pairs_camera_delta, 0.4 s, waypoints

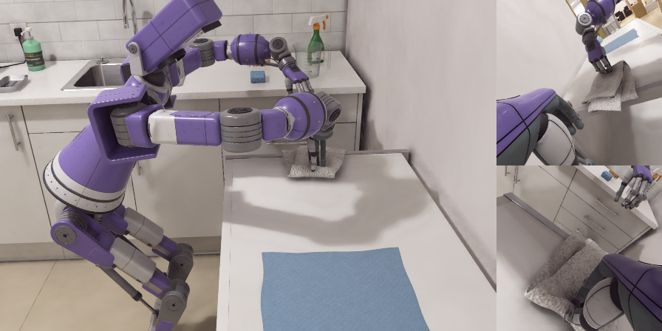R 195 -1 1490, 4 95 32, -1 -32 95, 3, tips 21 34 125, 20 53 126, 5 51 124, -12 47 122. L 178 -223 1791, 15 96 23, -46 -13 88, 45, tips 15 -17 124, 21 -77 125, 4 -77 125, -12 -77 121. Camera 712, -3 -89 -45

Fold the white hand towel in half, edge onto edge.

R: position x=-1 y=+1 z=+0 rotation rx=-0.1 ry=-0.1 rz=+0.4 grip=-3 thumb thumb_x=-3 thumb_y=+22 thumb_z=-8 index index_x=+0 index_y=-14 index_z=-6 middle middle_x=+0 middle_y=-4 middle_z=-2 ring ring_x=+0 ring_y=+0 ring_z=+0 | L: position x=+0 y=+0 z=+0 grip=+1 thumb thumb_x=+0 thumb_y=+0 thumb_z=+0 middle middle_x=+0 middle_y=+0 middle_z=+0
